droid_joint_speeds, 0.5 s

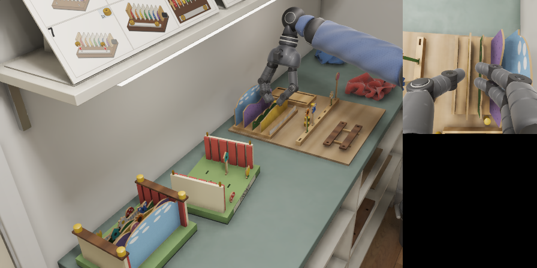R joints 36 24 80 64 -32 -107 2, 594 -921 922, 32 26 -91, 68 -73 3, 17, tips 0 -20 177, 15 19 178, -15 19 178. Torso joints 942. Base. Camera 1037 320 1595, -12 -84 -52, -98 19 -7

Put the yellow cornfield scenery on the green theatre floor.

[-0.05, 0.01, -0.01, -0.09, 0.01, 0.11, -0.01, 0.89, 0.000, 0.000, 0.000, 0.000, 0.000, 0.000, 0.000, 0.000, 0.000, 0.000, 0.000, 0.000, 0.000]
